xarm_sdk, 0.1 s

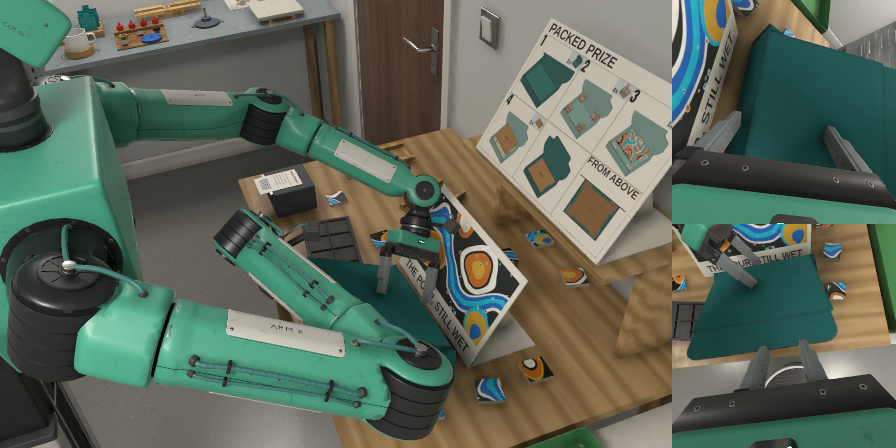R 405 -19 212, 49 3 -87, 4 -100 -1, 40. L 609 44 94, -45 -59 -67, -83 -1 56, 110. Base. Camera 231 -825 1020, 21 76 -62, 94 -33 -7
right.set_servo_cartesian([405.5, -18.7, 211.8, -179.4, -29.3, 1.8])
right.set_gripper_position(308)
left.set_servo_cartesian([608.7, 44.0, 93.8, 140.2, -28.6, -67.4])
left.set_gripper_position(850)
base.move(0.0, 0.0, 0.0)

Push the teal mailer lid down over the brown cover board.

right.set_servo_cartesian([423.7, -1.4, 233.4, -179.6, -20.1, 1.6])
left.set_servo_cartesian([607.6, 43.2, 90.4, 141.5, -29.3, -68.5])
